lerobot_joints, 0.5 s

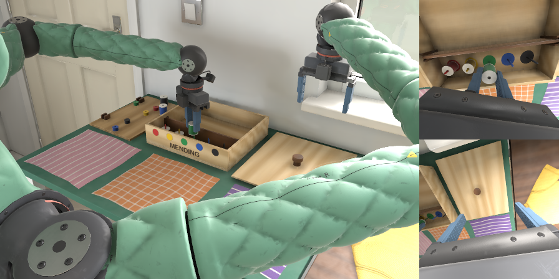R joints 107 49 -93 92 -79 99 -136, 828 -320 233, 0 0 -100, 0 -100 0, 110. L joints 101 33 -100 103 98 -84 48, 763 50 88, 0 0 -100, -34 -94 0, 29. Torso joints 490. Base. Camera -141 -595 671, 73 47 -50, 54 -84 0
{"right_j1.pos": 106.7, "right_j2.pos": 48.8, "right_j3.pos": -93.5, "right_j4.pos": 92.2, "right_j5.pos": -79.2, "right_j6.pos": 98.6, "right_j7.pos": -136.1, "right_grip.pos": 100, "left_j1.pos": 101.0, "left_j2.pos": 33.2, "left_j3.pos": -99.8, "left_j4.pos": 102.5, "left_j5.pos": 97.9, "left_j6.pos": -83.7, "left_j7.pos": 48.0, "left_grip.pos": 26, "t1.pos": 490.4, "forward.pos": 0.0, "left.pos": 0.0, "turn_left.pos": 0.0}

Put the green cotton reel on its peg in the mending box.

{"right_j1.pos": 106.7, "right_j2.pos": 48.8, "right_j3.pos": -93.5, "right_j4.pos": 92.2, "right_j5.pos": -79.2, "right_j6.pos": 98.6, "right_j7.pos": -136.1, "right_grip.pos": 100, "left_j1.pos": 99.9, "left_j2.pos": 33.0, "left_j3.pos": -101.0, "left_j4.pos": 102.7, "left_j5.pos": 96.6, "left_j6.pos": -82.0, "left_j7.pos": 48.3, "left_grip.pos": 21, "t1.pos": 490.0, "forward.pos": 0.1, "left.pos": 0.0, "turn_left.pos": 0.0}
